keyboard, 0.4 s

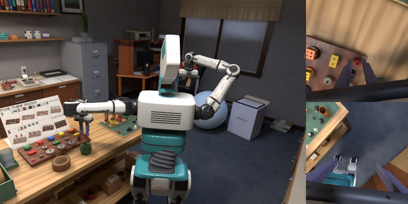R 268 478 1415, 0 100 0, 100 0 -5, 128. L -470 827 1331, 0 100 0, 98 0 -20, 32. Base. Camera 884, 2 37 93, 100 -5 0

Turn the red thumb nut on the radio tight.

L> e1 x13
